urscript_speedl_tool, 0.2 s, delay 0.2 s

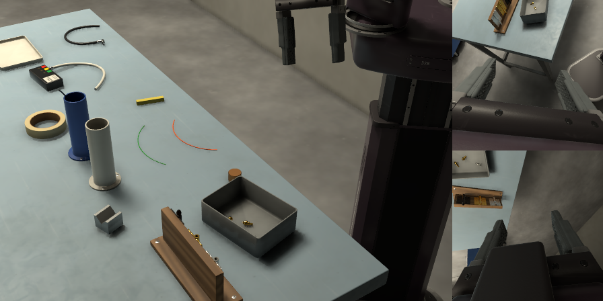R 139 422 848, 9 91 -40, 84 -29 -45, 72. L 409 557 698, -70 67 25, 64 42 64, 94. Camera 839, 0 58 81, 100 -1 0

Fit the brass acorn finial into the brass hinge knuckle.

speedl(in_tool([0.025, -0.096, 0.075, -0.06, 0.09, -0.46]), a=5) # right
rq_move(118) # right
speedl(in_tool([0.000, 0.000, 0.000, 0.00, 0.00, 0.00]), a=5) # left
rq_move(0) # left
